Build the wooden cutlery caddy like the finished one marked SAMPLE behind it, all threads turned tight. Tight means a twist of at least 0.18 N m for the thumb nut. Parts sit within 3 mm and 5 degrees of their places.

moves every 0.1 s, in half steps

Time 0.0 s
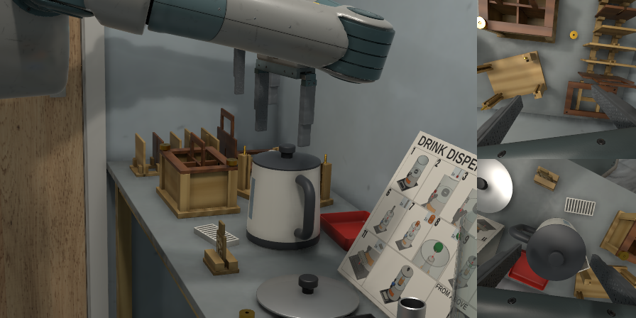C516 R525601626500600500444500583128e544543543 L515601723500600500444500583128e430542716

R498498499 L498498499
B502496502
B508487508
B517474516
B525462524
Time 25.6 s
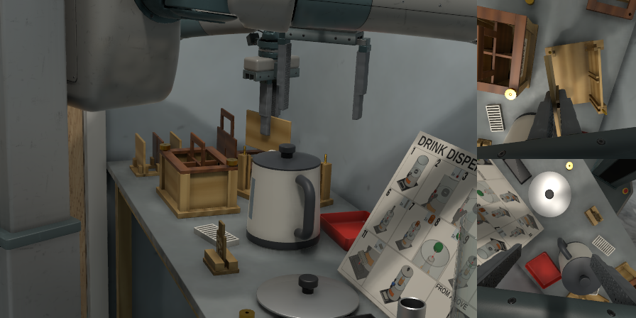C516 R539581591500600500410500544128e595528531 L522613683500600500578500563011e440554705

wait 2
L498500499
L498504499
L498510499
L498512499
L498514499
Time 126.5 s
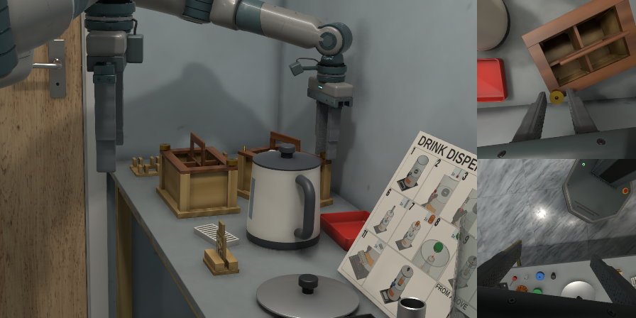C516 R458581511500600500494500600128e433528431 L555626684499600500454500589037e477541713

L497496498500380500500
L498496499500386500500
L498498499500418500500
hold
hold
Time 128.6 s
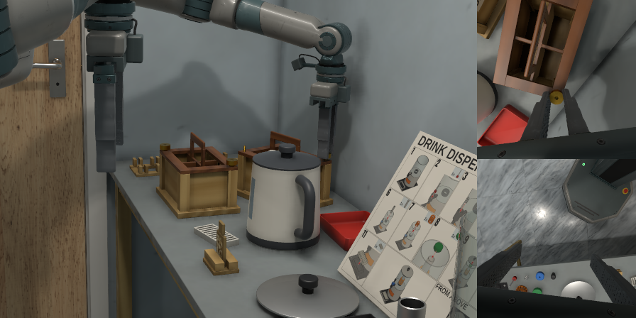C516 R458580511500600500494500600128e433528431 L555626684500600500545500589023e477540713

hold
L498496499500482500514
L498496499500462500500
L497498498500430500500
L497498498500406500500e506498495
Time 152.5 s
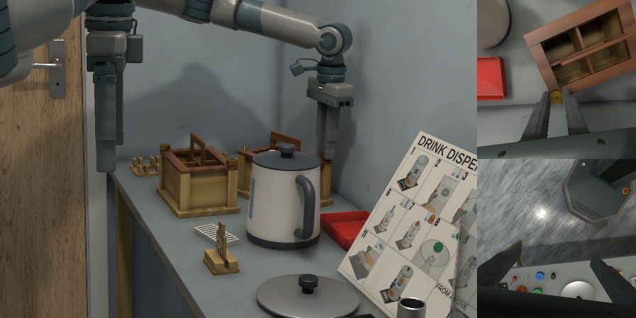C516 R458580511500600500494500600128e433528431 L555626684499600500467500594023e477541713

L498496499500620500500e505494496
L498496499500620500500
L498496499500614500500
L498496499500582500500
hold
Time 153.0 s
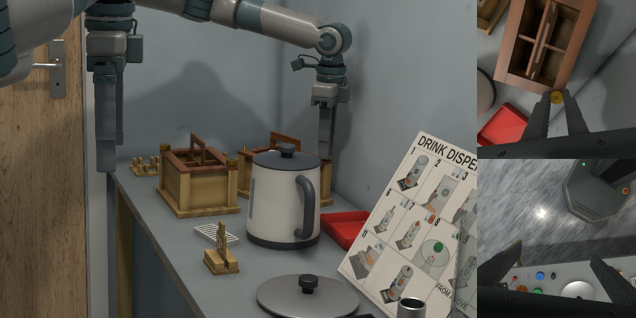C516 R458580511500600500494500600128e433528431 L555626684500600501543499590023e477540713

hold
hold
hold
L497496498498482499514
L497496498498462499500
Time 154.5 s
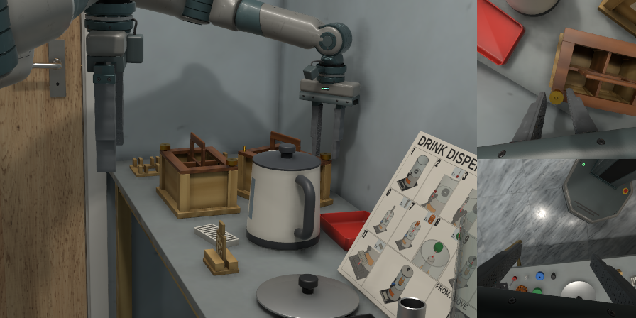C516 R458580511500600500494500600128e433528431 L555626684500600500412500548037e476541713

L498496499500486500500
hold
hold
hold
L497498500500518500463
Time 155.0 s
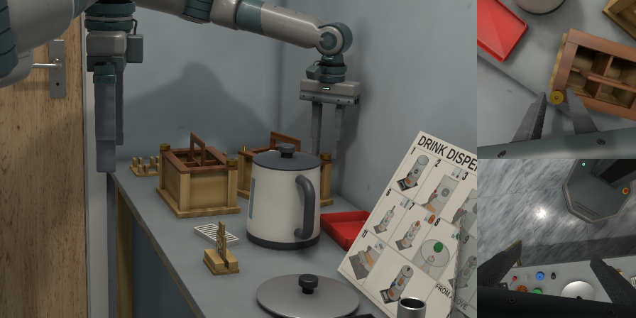C516 R458581511500600500494500600128e433528431 L555626684499600500411499545036e477541713

L497498500500538500500
L497498500500570500500
L498498499500596500500
L498498499500612500500
L498498499498618499500
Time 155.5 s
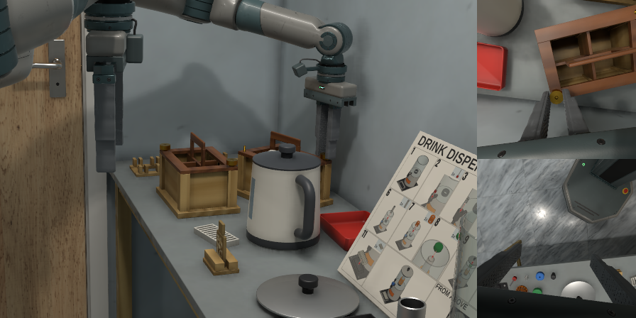C516 R457580511500600500494500600128e433528431 L555626684499600500451499587023e477541713

L498498499498620499500
L498498499498620499500e504494498
L498498499500620500500
L498498499500614500500
L498498499500582500500
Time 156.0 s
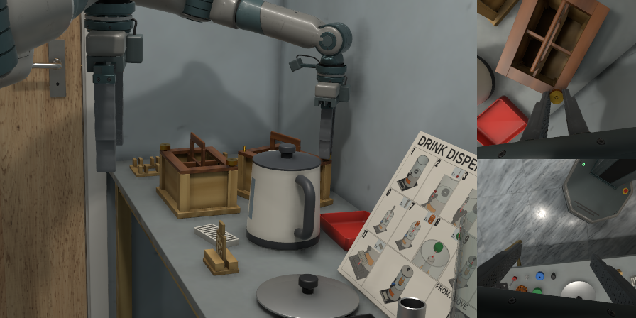C516 R457580511500600500494500600128e433528431 L555626684500600500534500594023e477540713

hold
hold
hold
hold
L497496498500484500514
L497496498500462500500
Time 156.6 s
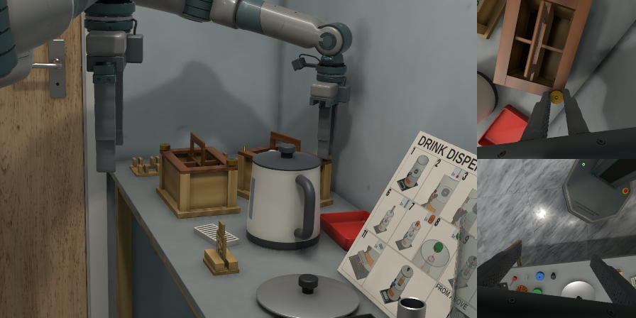C516 R458580511500600500494500600128e433528431 L555626684500600500545500589023e477540713

L497498498500430500500
L498498499500404500500
L498496499500388500500e500502497
L498496499500382500500
L496496499500380500500
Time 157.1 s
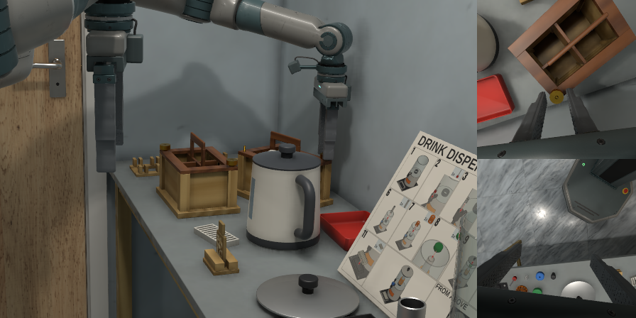C516 R458580511500600500494500600128e433528431 L555626684499600500479500598037e477540713

L497498498500380500500
L497498498500380500500
L498498499501386498500e502500497
L498496499501418498500
hold
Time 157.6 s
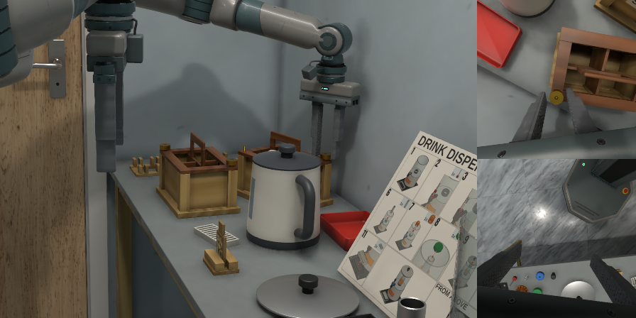C516 R458580511500600500494500600128e433528431 L555626684500600500414500550037e476541713

hold
hold
hold
L498498499500518500463
L498496499500538500500
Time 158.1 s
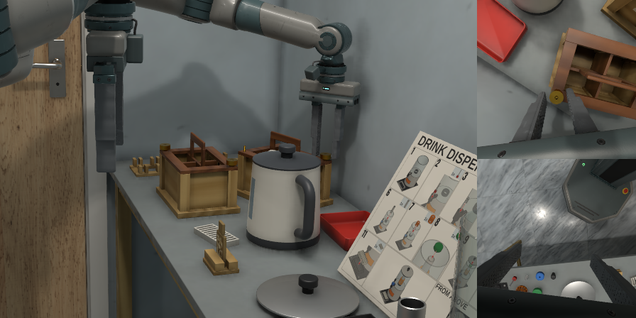C516 R458581511500600500494500600128e433528431 L555626684500600500413500549025e476541713

L498496499500570500500
L497496498500596500500
L497496498500612500500
L497496498500618500500
L497496498500620500500
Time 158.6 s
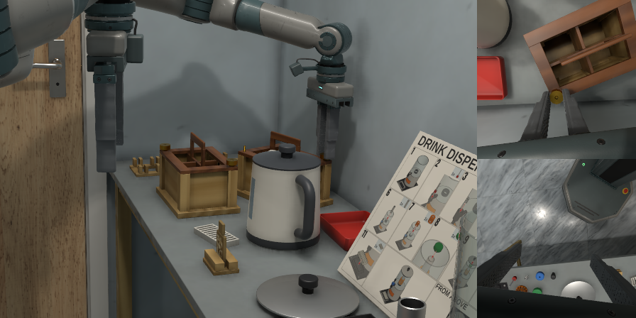C516 R458580511500600500494500600128e433528431 L555626684500600500467500594023e476541713

L497496498500620500500e508494496
L498496499500620500500
L498496499500614500500
L497496498500582500500
hold
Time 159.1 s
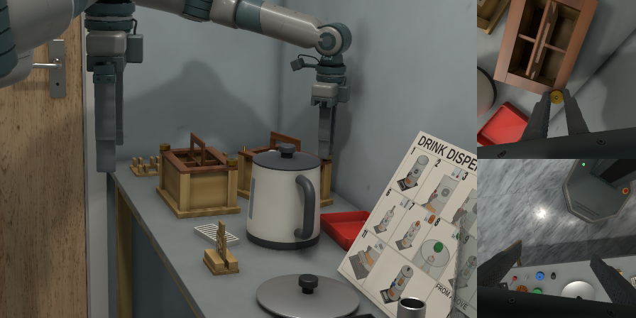C516 R458580511500600500494500600128e433528431 L555626684500600500542500591023e477540713

hold
hold
hold
L497496498500484500514
L498496499500462500500
L497496500500430500500
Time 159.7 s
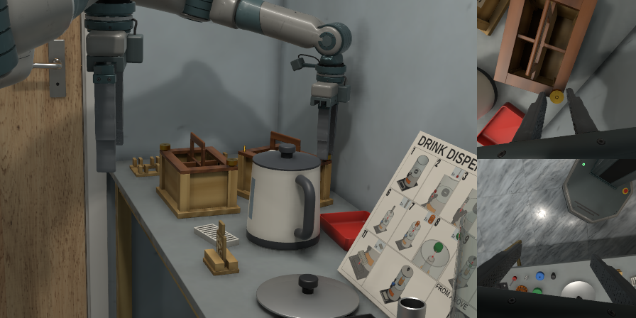C516 R458580511500600500494500600128e433528431 L555626684500600500538500593037e477540713

L497498500500404500500
L497498500500388500500
L498498499500382500500e503502495
L497498498500380500500
L497496498500380500500
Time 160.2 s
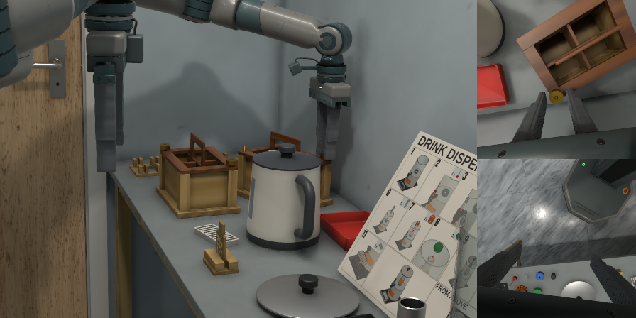C516 R458580511500600500494500600128e433528431 L555626684500600500462500593037e477540713

L497496498500380500500
L498498499500386500500
L498498499500418500500
hold
hold
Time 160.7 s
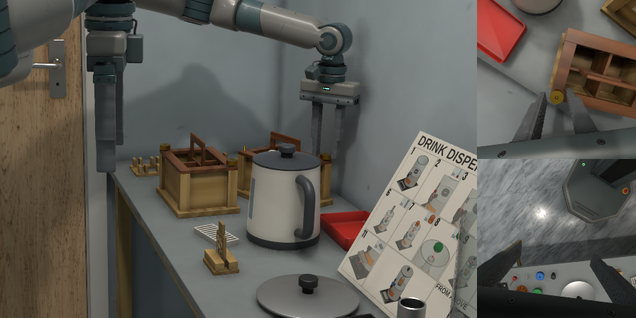C516 R458581511500600500494500600128e433528431 L555626684499600500411500546037e476542713

hold
hold
L497496500500518500463
L497498500500538500500e501494498
L497498500500566500500
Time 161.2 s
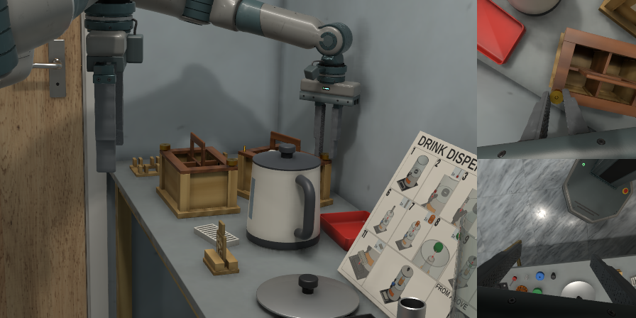C516 R458581511500600500494500600128e433528431 L555626684499600500415500552023e476541713

L497498500500586500500
L498496499500598500500
L498496499500598500500
L498496499500570500500
hold
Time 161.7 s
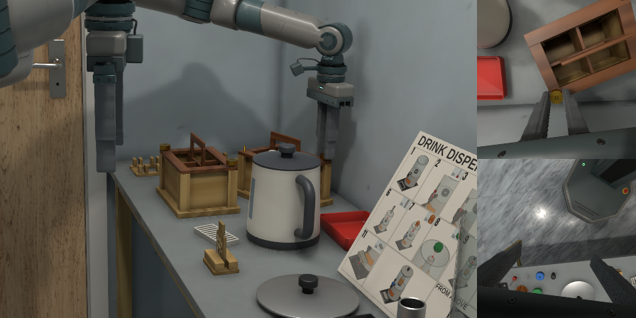C516 R458581511500600500494500600128e433528431 L555626684499600500463500593023e477541713

hold
hold
hold
L498498499498514499500
L498498499498526499500
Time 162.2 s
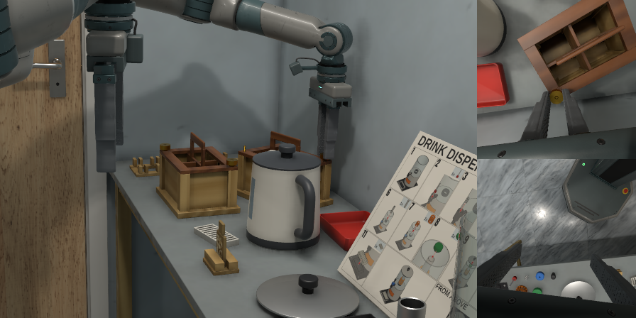C516 R458580511500600500494500600128e433528431 L555626684499600500470500596023e477541713

L498500499498534499500
L498500499498536499500
L498500499500538500500
L497502498500538500500
L497502498500532500500
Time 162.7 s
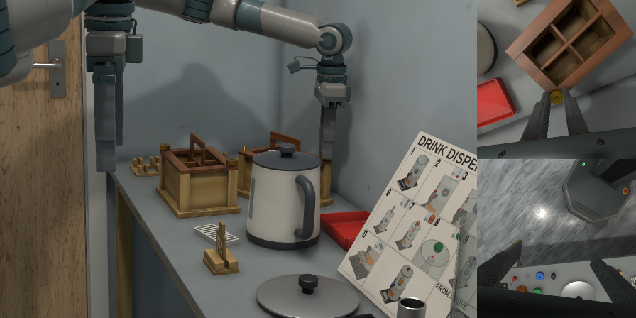C516 R457580511500600500494500600128e433528431 L555626684499600500495500600023e477541713

L498498499500488500500
hold
hold
hold
hold
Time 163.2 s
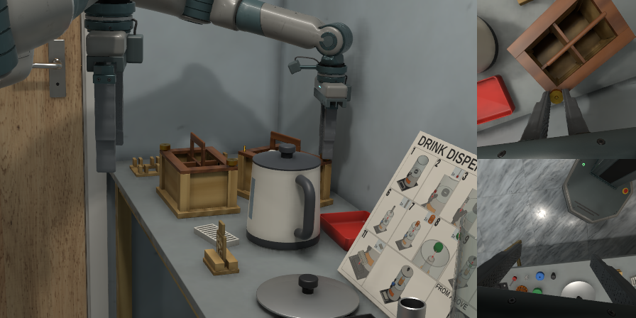C516 R458581511500600500494500600128e433528431 L555626684499600500489500599023e477541713

L497504498500506500500
L497508498500514500500
L497510498500522500500
L497510498500524500500
L497510498500520500500
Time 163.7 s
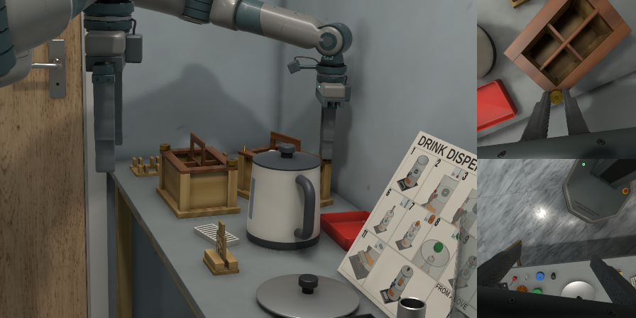C516 R457580511500600500494500600128e433528431 L555626684500600500497500600023e477541713

hold
hold
hold
L500498500500500500500
hold
hold
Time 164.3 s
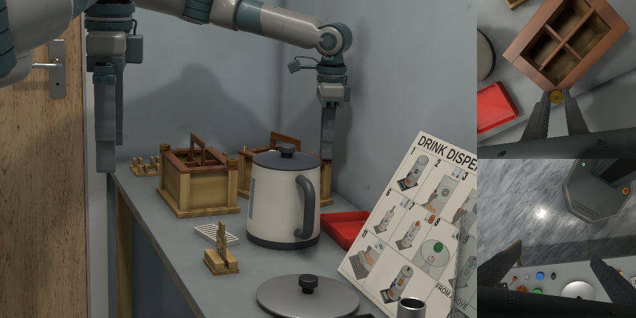C516 R458581511500600500494500600128e433528431 L555626684499600500501500600023e477541713

hold
L498498499
hold
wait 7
L498500499500500500521
L497504498500502500500
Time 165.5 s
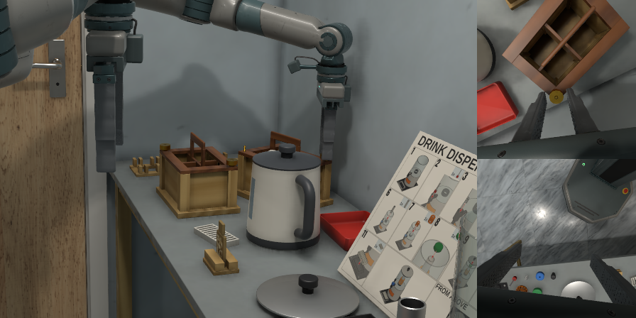C516 R458580511500600500494500600128e433528431 L555626684499600500500500600044e477541713

L497508498500504500500
hold
L497494498
L497478498
L497460498
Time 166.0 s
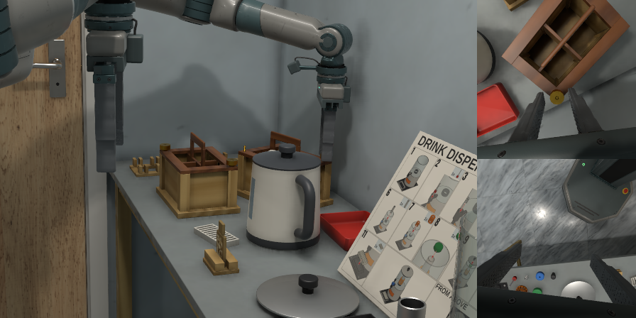C516 R458580511500600500494500600128e433528431 L555626684499600500502500600044e477541713

L498444499
L497436500
L497438500
L496452499
L497470498
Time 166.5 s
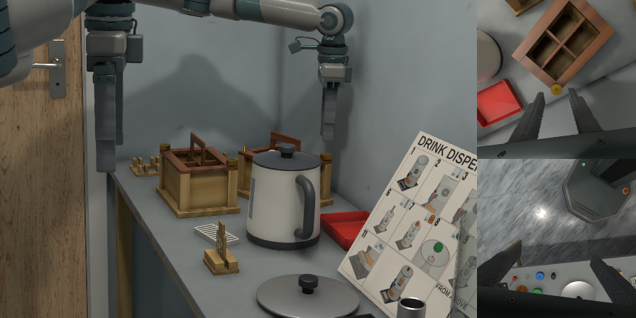C516 R457580511500600500494500600128e433528431 L555615684500600500502500600044e476537715

hold
hold
hold
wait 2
L498478499
L498462499
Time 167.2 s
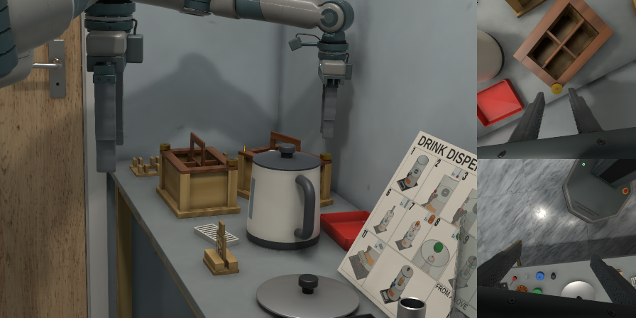C516 R458581511500600500494500600128e433528431 L555612684499600500502500600044e476537715

L498462499
hold
L496492499
hold
hold
B498496504
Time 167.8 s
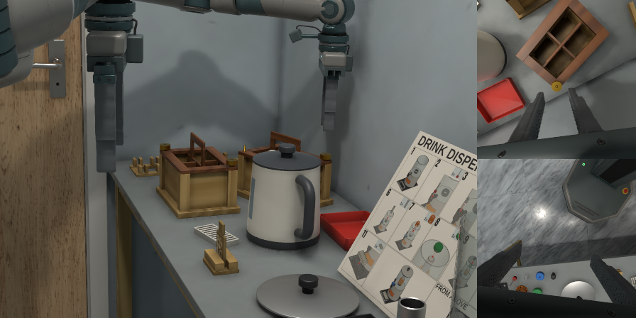C516 R458581511500600500494500600128e433528431 L555609684499600500502500600044e476536715

B494486517
B488471534
B483457549
B480448558
B480446562
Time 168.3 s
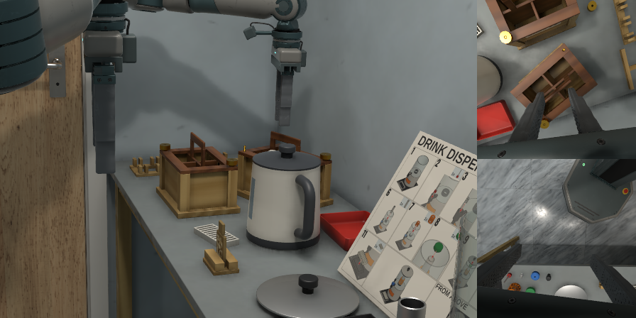C516 R455580509500600500481500598128e441528426 L530609693499600500489500599044e447535714

B481449558
B484459548
B489473533
B496489515
hold
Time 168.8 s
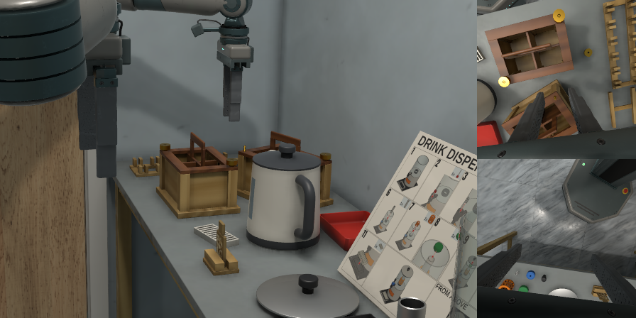C516 R454581505500600500467500594128e452528422 L500608698500600500475500597044e416536707

hold
hold
hold
hold
hold
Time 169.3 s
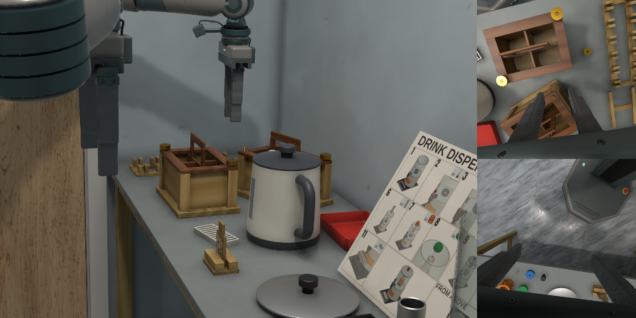C516 R454580506500600500467500594128e452528422 L501609699499600500475500597044e416535708

hold
hold
L497480500
L493460503500498500500
L487450508500492500500
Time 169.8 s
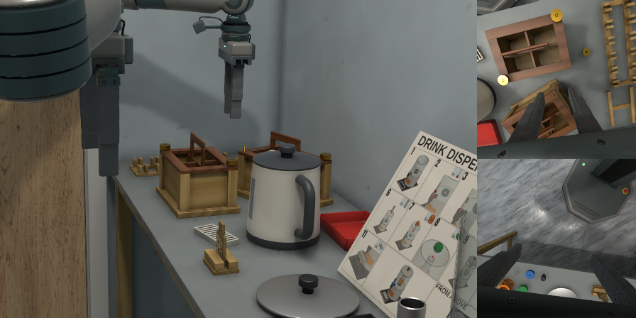C516 R454581506500600500467500594128e452528422 L501606700499600500474500597044e416535708

L481460513500482500500
L473480520500474500500
L469500527500468500500
L463518530500460500500
L461532534500452500500
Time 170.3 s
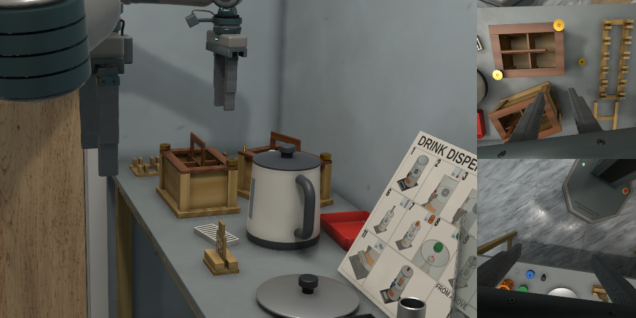C516 R454581506500600500467500594128e452528422 L495604705499600500454500589044e411533710

L456544537501440498500
L451552541501428498500
L450556543500424500500
L451554541500426500500
L457552536500434500500
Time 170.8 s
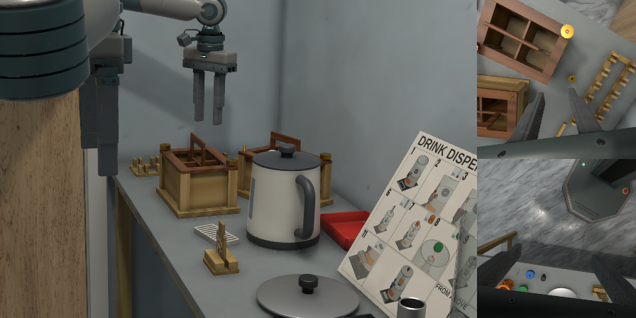C516 R454580506500600500467500594128e452528422 L485616714499600500416500555044e402533713

L463548530501440498500
L470548525501444498500
L474552523500446500500
L476556520500450500500
L480562515500454500500
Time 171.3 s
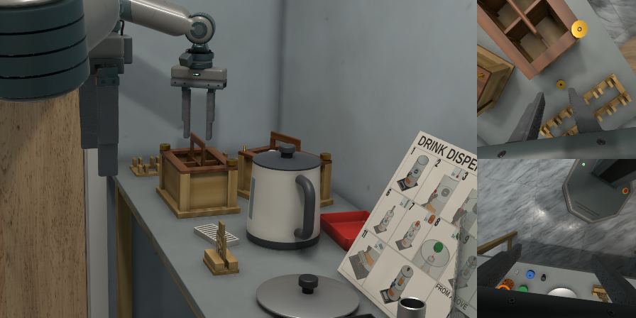C516 R454580506500600500467500594128e452528422 L479627719499600500401499517044e398534714

L486572510501468498500
L491578506e519526491
L494576501
L496564499
L498540499500500500500
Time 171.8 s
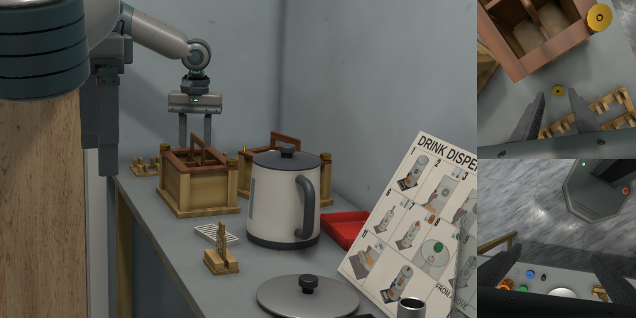C516 R454581506500600500467500594128e452528422 L478643720500600500400500506044e400539713

L498520499
hold
hold
hold
L496508502
L494518505
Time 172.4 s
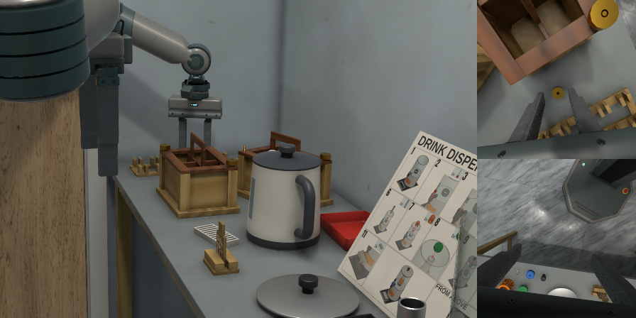C516 R454581506500600500467500594128e452528422 L478645720500600500400500506044e401541712

L494528505
L495530504
L497532500
L498532499
L500522497
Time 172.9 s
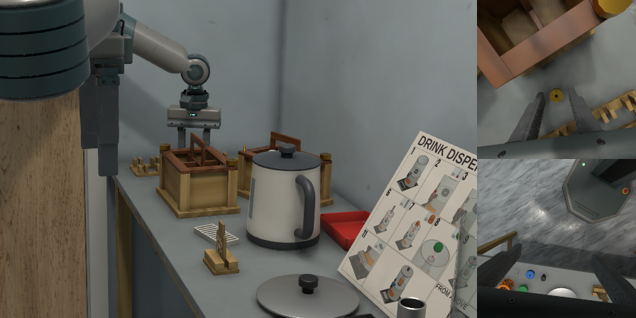C516 R454580506500600500467500594128e452528422 L478652721500600500400500506044e403544711

hold
hold
hold
L497496498500500500460
L498498499500500500460
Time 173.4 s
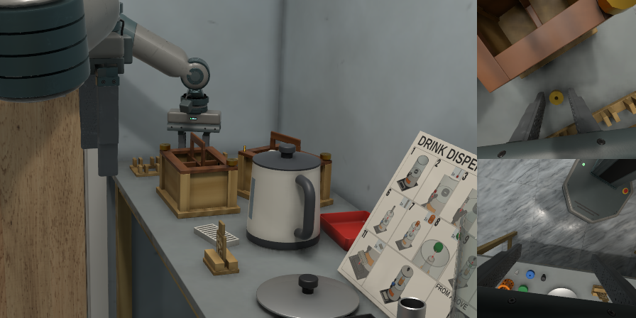C516 R454580506500600500467500594128e452528422 L477654721500600500400500506027e403545710

L498498499500500500460
L498498499501500498490
L498494499501500498490
L498476499500500500490
L498452499
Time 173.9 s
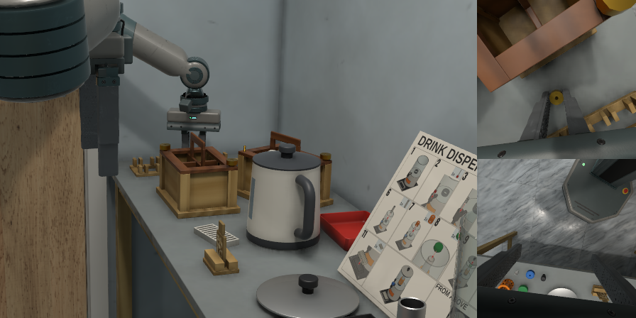C516 R454581506500600500467500594128e452528422 L478652721500600500400500506024e403545711

L498426499
L500410497500498500500
L505404493500492500500
L511406488500484500500
L521410481500470500500
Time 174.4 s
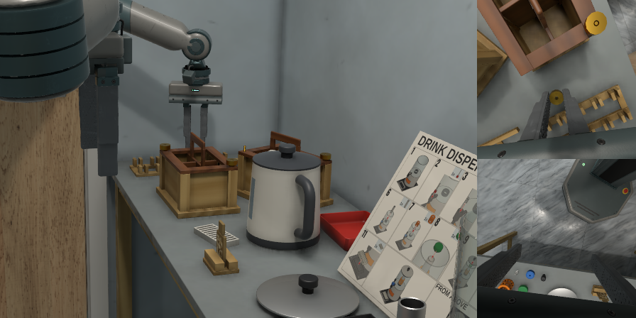C516 R454580506500600500467500594128e452528422 L479634721500600500400500501024e399537713

L531414473500458500500
L543418464500448500500
L551422456500442500500
L562422448500434500500e553496484
L568422443500428500500
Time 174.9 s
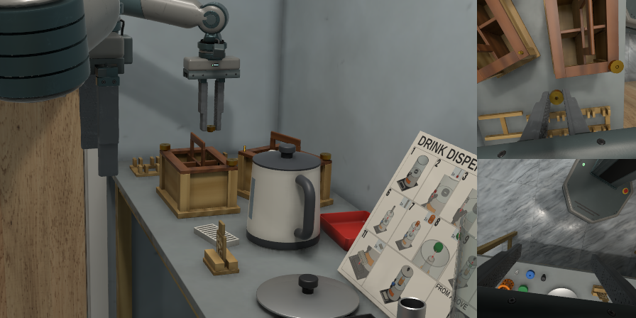C516 R454581506500600500467500594128e452528422 L489618713500600500408500461024e404535712

L572422441500426500500
L571426442500428500500
L566440446502438501500
L558456450502450501500
L546480459500464500500
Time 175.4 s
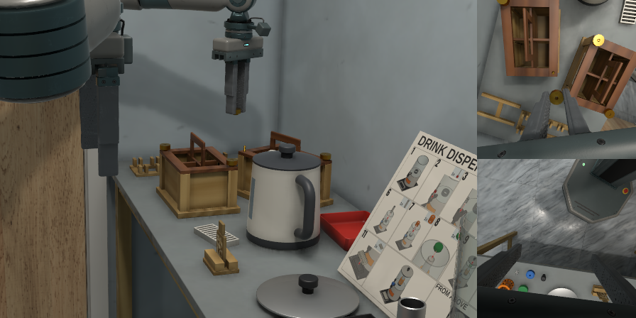C516 R454581506500600500467500594128e452528422 L504605701499600500436499423024e418535707

L538502468501472498500
L525528479
L515544486501492498500
L506550492
L501544496
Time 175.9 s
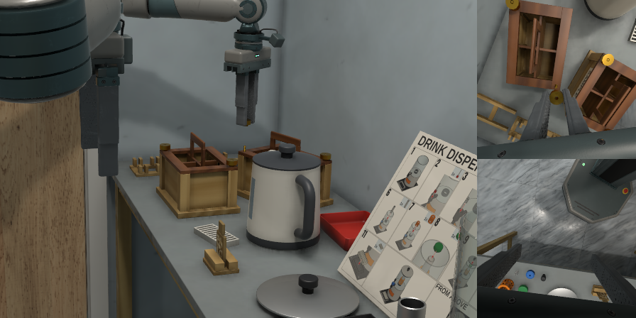C516 R454580506500600500467500594128e452528422 L509612698499600500443500418024e423539703

L497528498
L497514498
hold
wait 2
L498500499
L498504499
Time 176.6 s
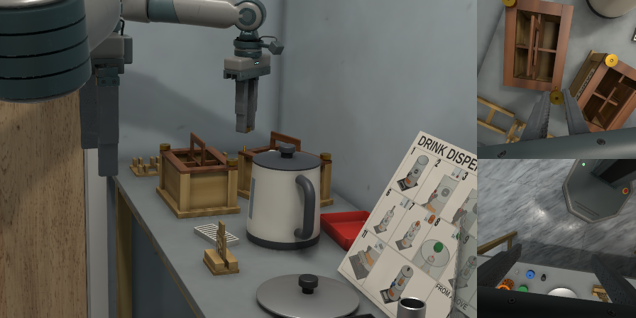C516 R454581506500600500467500594128e452528422 L509615698500600500443500418024e423541703

L498510499
L498512499
L498512499
L498512499
L498510499
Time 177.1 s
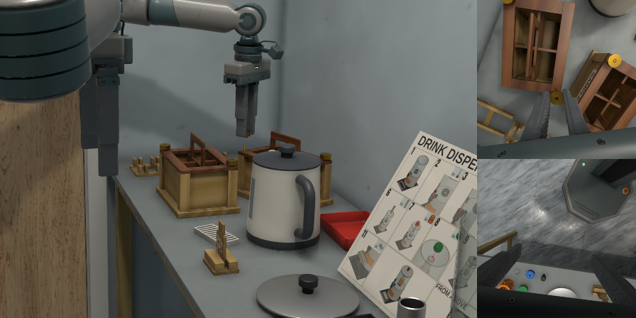C516 R454581506500600500467500594128e452528422 L509618698500600500443500418024e424542702

L498510499
L498510499
L497512498
L497512498
L497512498
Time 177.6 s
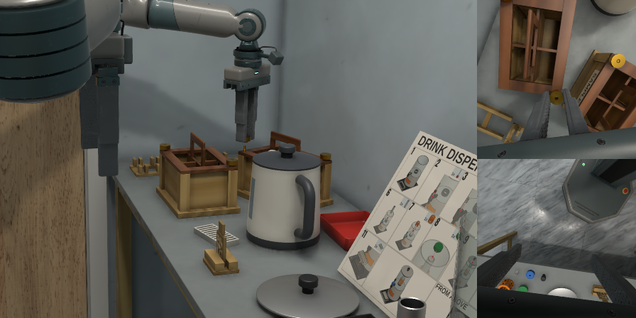C516 R454581506500600500467500594128e452528422 L509621698500600500443500418024e424543702

L498508499
L498506499
L498504499
L497504498
L497502498
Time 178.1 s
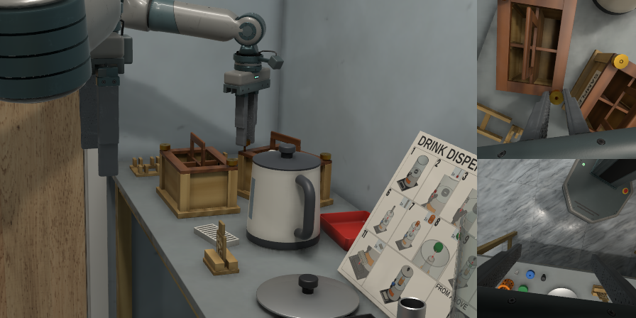C516 R454581506500600500467500594128e452528422 L509624698500600500443500418024e424544702

L498502499
L498504499
L498508499
L497510498
L498510499
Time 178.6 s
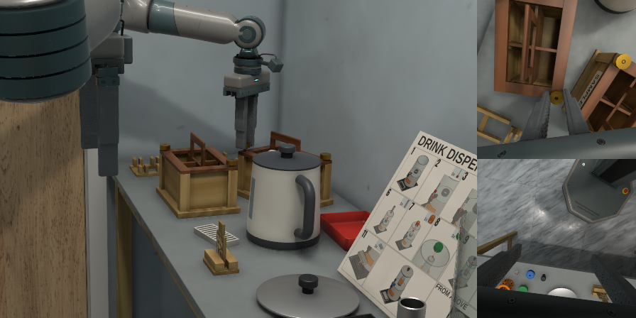C516 R454581506500600500467500594128e452528422 L509625698500600500443500418024e424545701

L498506499
L498496499
hold
hold
hold
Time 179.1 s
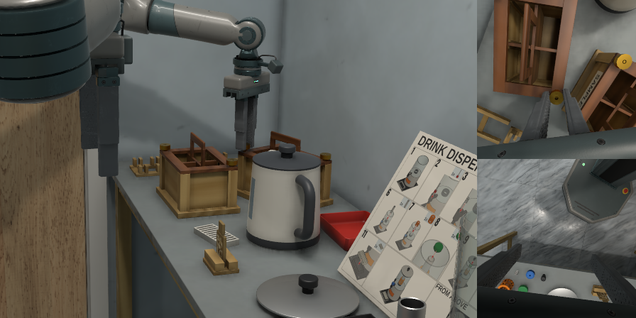C516 R454581506500600500467500594128e452528422 L509626698500600500443500418024e424545701

hold
hold
L498496499500516500500
L498496499500538500500
L498496499500574500500
L498496499500604500500
